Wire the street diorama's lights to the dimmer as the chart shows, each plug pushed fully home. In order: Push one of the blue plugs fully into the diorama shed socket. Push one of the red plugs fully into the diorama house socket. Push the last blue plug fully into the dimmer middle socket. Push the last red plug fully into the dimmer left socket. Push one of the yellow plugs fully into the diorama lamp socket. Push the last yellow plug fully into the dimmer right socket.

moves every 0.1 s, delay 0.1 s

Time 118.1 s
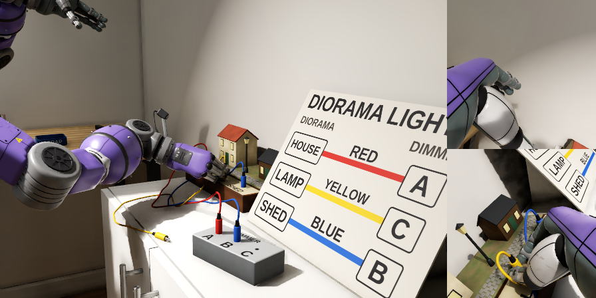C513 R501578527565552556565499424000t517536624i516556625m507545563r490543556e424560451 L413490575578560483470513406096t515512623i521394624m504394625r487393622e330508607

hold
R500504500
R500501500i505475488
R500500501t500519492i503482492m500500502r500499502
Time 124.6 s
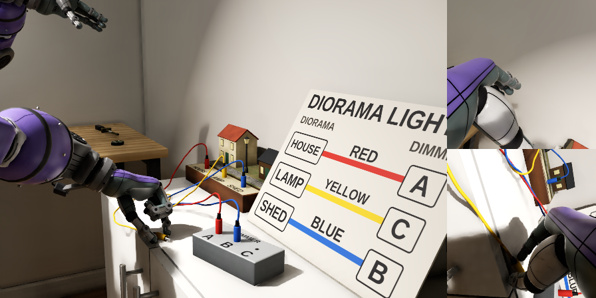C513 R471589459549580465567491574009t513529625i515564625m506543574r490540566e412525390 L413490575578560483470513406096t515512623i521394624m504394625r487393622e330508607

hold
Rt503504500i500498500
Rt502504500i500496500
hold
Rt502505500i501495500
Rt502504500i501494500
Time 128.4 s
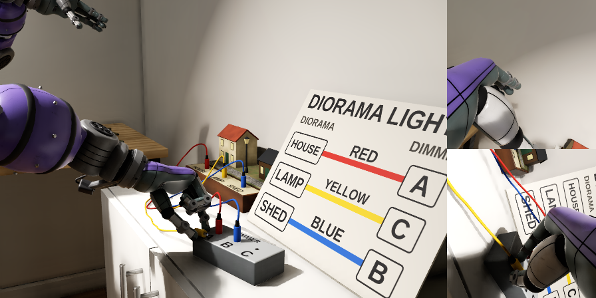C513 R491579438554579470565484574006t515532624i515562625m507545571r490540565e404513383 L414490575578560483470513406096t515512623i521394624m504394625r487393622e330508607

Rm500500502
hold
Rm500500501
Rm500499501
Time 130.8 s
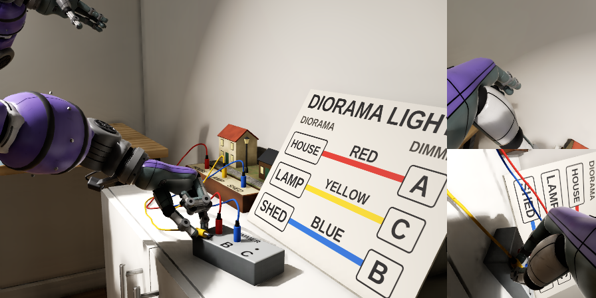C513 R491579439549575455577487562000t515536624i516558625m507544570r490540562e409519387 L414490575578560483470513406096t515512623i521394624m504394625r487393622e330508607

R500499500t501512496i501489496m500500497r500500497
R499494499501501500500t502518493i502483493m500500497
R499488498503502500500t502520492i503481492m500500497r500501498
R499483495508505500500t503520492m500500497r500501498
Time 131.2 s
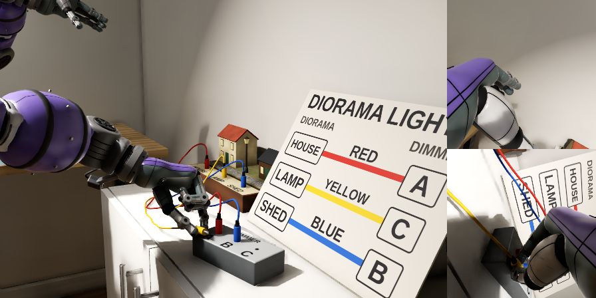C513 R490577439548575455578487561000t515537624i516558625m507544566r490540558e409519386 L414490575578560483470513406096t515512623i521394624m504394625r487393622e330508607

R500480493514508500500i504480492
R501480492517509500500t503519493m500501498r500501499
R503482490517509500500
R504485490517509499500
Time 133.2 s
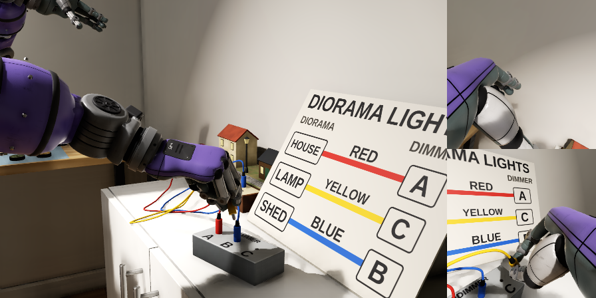C513 R503561421545584532587468463000t515538624i521557626m507545563r490543556e397508379 L414490575578560483470513406096t515512623i521394624m504394625r487393622e330508607

R510504494517509500500t505516494i499482492
R510505494517510499500
R509506495516510499500
R509507497517509499500t506518493i501481492
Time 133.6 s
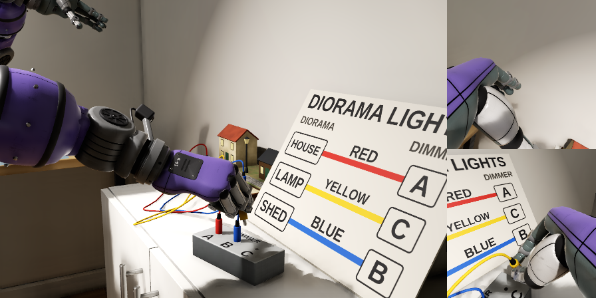C513 R508563419550573546581480444000t514537624i518557625m507545563r490543556e399510380 L414490575578560483470513406096t515512623i521394624m504394625r487393622e330508607

R509508500517509499500
R509509501516509500500
R509510503515509500500
R506506503510506500500
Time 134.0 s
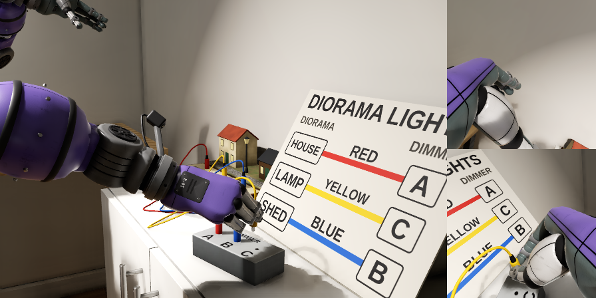C513 R512566419557561555572495431000t517537624i516557625m507545563r490543556e402513381 L414490575578560483470513406096t515512623i521394624m504394625r487393622e330508607

R502502501t502519492
hold
Rt500516494i503484494
R500501501499500500500t499509497i502491497m500501499
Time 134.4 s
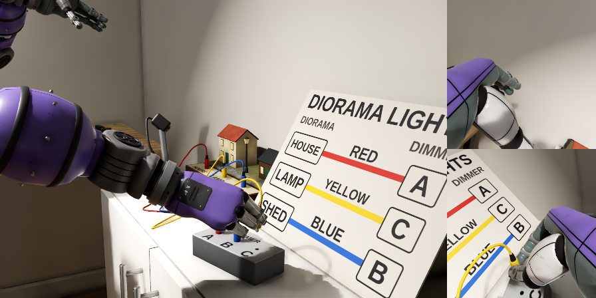C513 R513567420559558557570499429000t518537624i516557625m507545563r490543556e404514382 L413490575578560483470513406096t515512623i521394624m504394625r487393622e330508607

R500507506497500499500t498507498i501492497
R499513511494500498500
R500515510t499508497
R502513505
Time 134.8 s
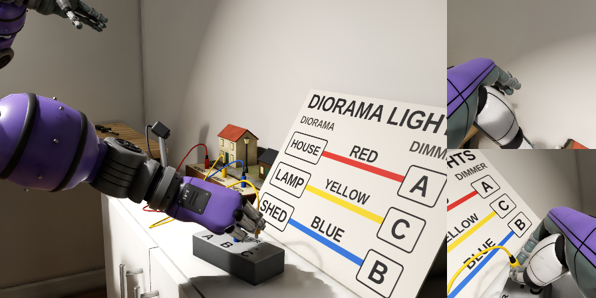C513 R513571423560560554570494429001t516536624i516557625m507546562r490543556e405515383 L414490575578560483470513406096t515512623i521394624m504394625r487393622e330508607

R502511501
R500508500
R500506500
R500506500
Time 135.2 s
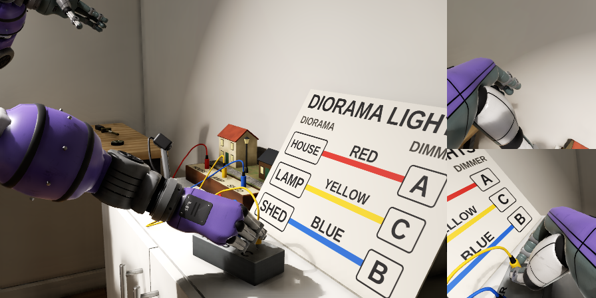C513 R513575423560560553570494429001t516535624i516557625m507546562r490543556e407517385 L414490575578560483470513406096t515512623i521394624m504394625r487393622e330508607

R500506500
R499505499
R500504500t500511497i502490497m500499501
R500503500t499513496i502488496
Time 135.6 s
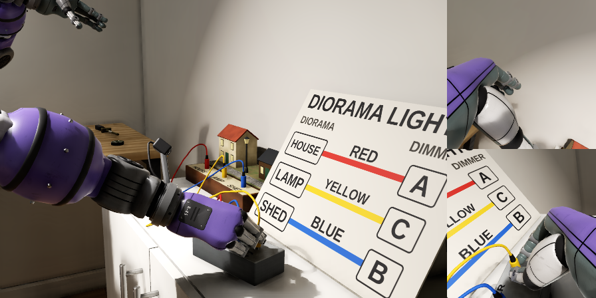C513 R513576423560559553570494429001t517536624i516557625m507546562r490543556e408517385 L413490575578560483470513406096t515512623i521394624m504394625r487393622e330508607

Rt499515495i502486495
Rt499517494i503483493
Rt499522491i504479490
R500503501t500524490i505476489
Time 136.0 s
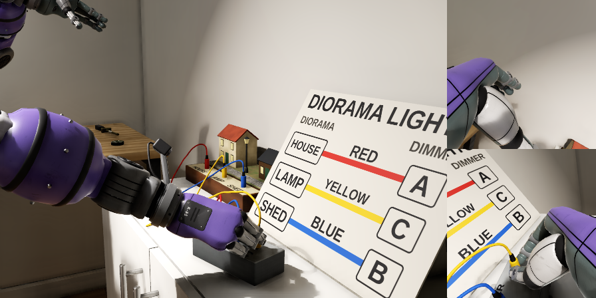C513 R513577423560559553570494429000t517537624i516557625m507545563r490543556e408518385 L413490575578560483470513406096t515512623i521394624m504394625r487393622e330508607

R500504502t500525489i504476488
R500506501
R500507501
R500508501
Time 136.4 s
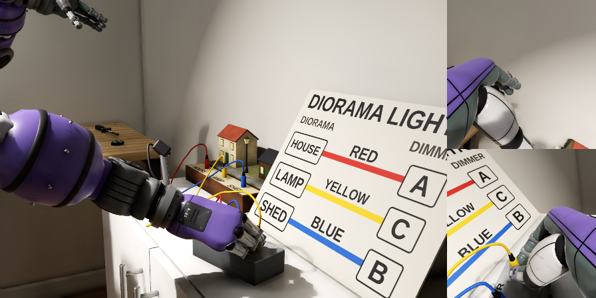C513 R513577423560559553570493429000t518537624i516556625m507545563r490543556e408518385 L413490575578560483470513406096t515512623i521394624m504394625r487393622e330508607

R500509501
R501507502500499500500t501519492i503483492
R501506503t502519491
R502505503t499497502i499505502m499499511r500497510
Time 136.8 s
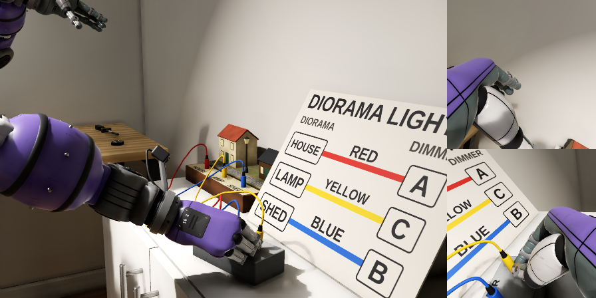C513 R513579422560559553570493429000t516542622i518552623m507545563r490543556e408518386 L413490575578560483470513406096t515512623i521394624m504394625r487393622e330508607

Rt500506498i500495498m499499509r500498509
Rt499497501i499503501m499500509r500499509
Rt499502499i500497499m500500502r500500502
R502503503500500500500m500500499r500500499
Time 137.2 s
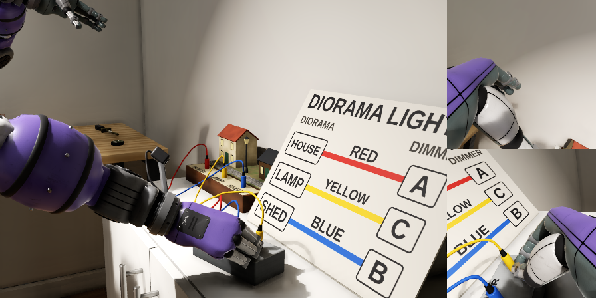C513 R513580422560559553570493429000t516542622i517555624m506544573r490541565e408518386 L413490575578560483470513406096t515512623i521394624m504394625r487393622e330508607

Rt499502500
R502502503m500500498r500500498
R502500503i500497499
Rt499497501i500501500
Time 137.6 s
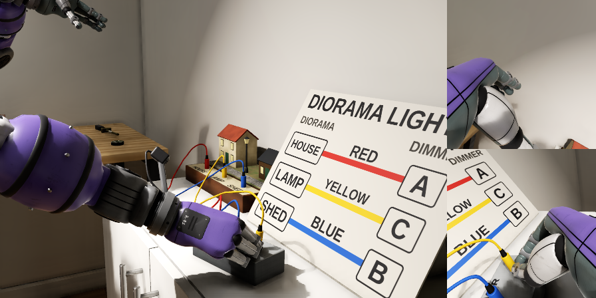C513 R513579422560559553570493429000t516543623i516554624m506544571r490540563e408518386 L413490575578560483470513406096t515512623i521394624m504394625r487393622e330508607

Rt499491502i499507501m500500502r500500502
Rt500486502i499511501r500500503
Rt500485502m500500502
Rt500485501m500500502
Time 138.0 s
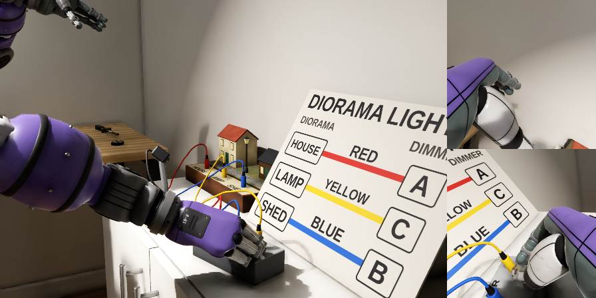C513 R513579422560559553570493429001t516537623i516562625m506544573r490540565e408518386 L413490575578560483470513406096t515512623i521394624m504394625r487393622e330508607

Rt499487501
Rt498490501
Rt497492501
hold
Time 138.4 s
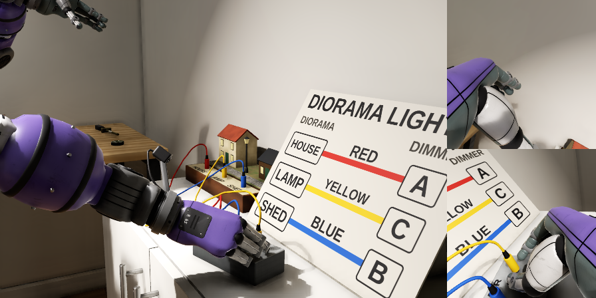C513 R513579423560559553570493429012t517527624i516565625m506544575r490540566e408518386 L413490575578560483470513406096t515512623i521394624m504394625r487393622e330508607

Rt496494501
hold
Rt495495501
R500501501
R501499502501500502500t495496501
R502496502502500503500t495496501
R502494502503500504500t495497501
R502494502503500503500t498499500
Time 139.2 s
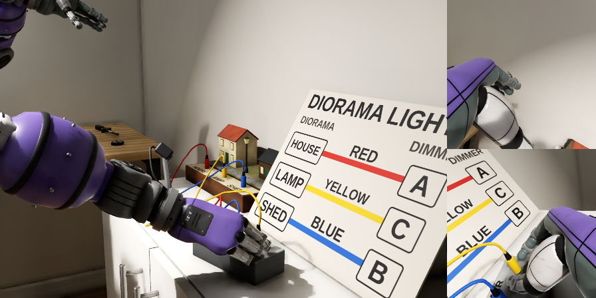C513 R514578423559560554570496429015t514524625i516565625m506544575r490540566e408518386 L414490575578560483470513406096t515512623i521394624m504394625r487393622e330508607

R501495501t502504499
Rt504505499
hold
Rt502504500i500498500
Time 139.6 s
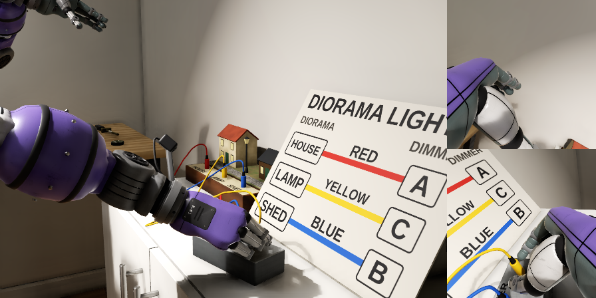C513 R514577424557560556570500428013t513526625i516565625m506544575r490540566e408518386 L414490575578560483470513406096t515512623i521394624m504394625r487393622e330508607

Rt501505500i500496500
Ri500496500
Rt500505500i500495500
Rt499504500i500495500
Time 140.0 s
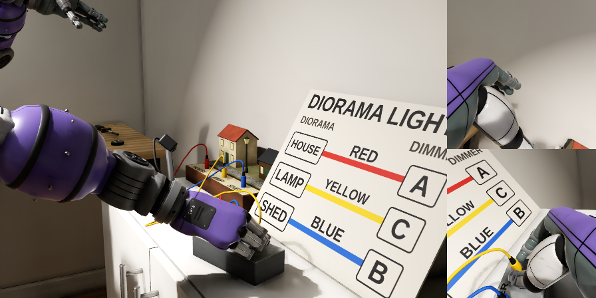C513 R514577424557560556570500429006t516532624i516562625m506544575r490540566e408518386 L414490575578560483470513406096t515512623i521394624m504394625r487393622e330508607

Rt499504500i500495500
Rt499500500i501495500
Rt500503499i500497499
Rt501507498i501494498m500500498r500500498
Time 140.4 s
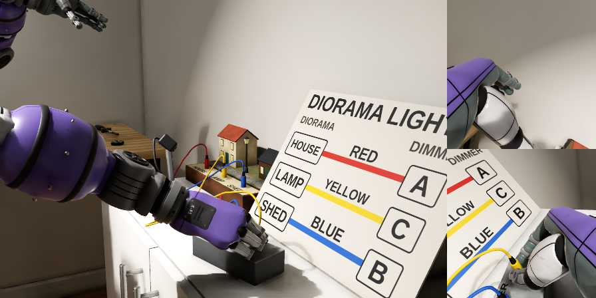C513 R514576424557560556570500428002t515533625i516558626m506544575r490540566e408518386 L413490575578560483470513406096t515512623i521394624m504394625r487393622e330508607

Rt501512496i501491496m500500497r500500497
Rm500500497
Ri501491497m500500497r500500497
Rt501510497m500500497r500500497
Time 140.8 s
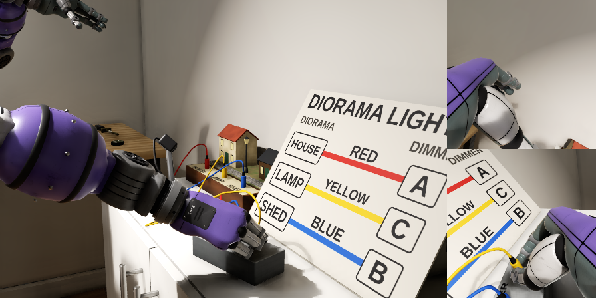C513 R514577424557560556570500429000t515535624i516557625m506544572r490540563e408518386 L414490575578560483470513406096t515512623i521394624m504394625r487393622e330508607

Rm500500497
Rm500500497r500500497
Rt501513496i502487495m500500497
Rt503521492i504480491m500500497r500501498
Rt503526489i505475488m500500497r500501498
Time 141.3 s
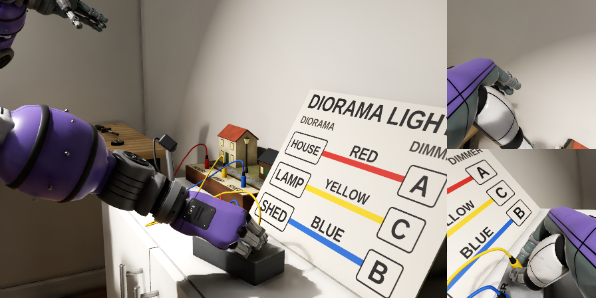C513 R514577424557560556570500429000t515535624i516557625m506544567r490540559e408518386 L414490575578560483470513406096t515512623i521394624m504394625r487393622e330508607

R500501499m500500497
Rt503526489r500501498
R500502500m500501498
R500503500500500501500r499501499
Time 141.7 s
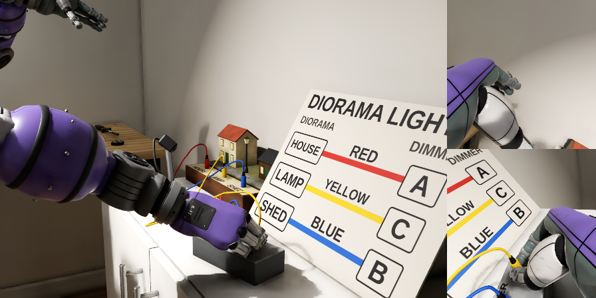C513 R514577424557560556570500429000t515536624i516556625m506544564r490542557e408518386 L413490575578560483470513406096t515512623i521394624m504394625r487393622e330508607

R500504500
R500506500
R500507500
R500508500
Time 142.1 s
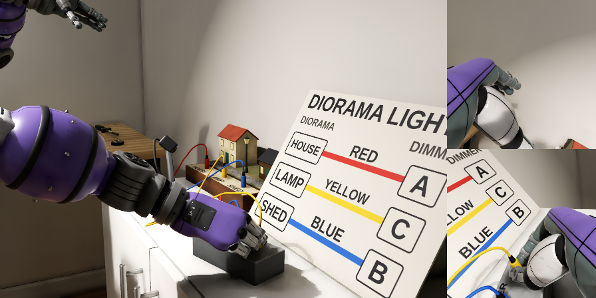C513 R514577424557560556570500428000t516536624i516556625m506545563r489543556e408518386 L413490575578560483470513406096t515512623i521394624m504394625r487393622e330508607

R499509501
R499509501
R500508501
hold
